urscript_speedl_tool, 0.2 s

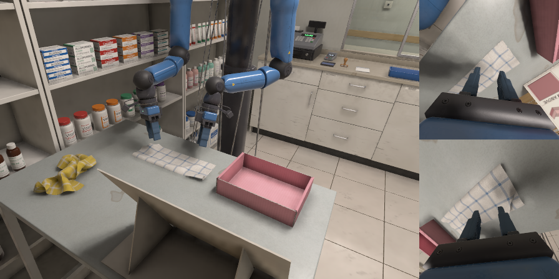R -199 541 952, 17 96 -23, -53 29 80, 40. L -6 541 913, -18 91 -38, 18 -35 -92, 40. Base. Camera 1439, 2 50 87, 100 -4 0

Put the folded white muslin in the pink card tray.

speedl(in_tool([0.018, -0.072, 0.034, -0.25, -0.18, -0.31]), a=5) # right
rq_move(147) # right
speedl(in_tool([-0.048, -0.025, 0.015, 0.20, 0.10, -0.63]), a=5) # left
rq_move(147) # left
set_base([0.000, 0.000, 0.00])
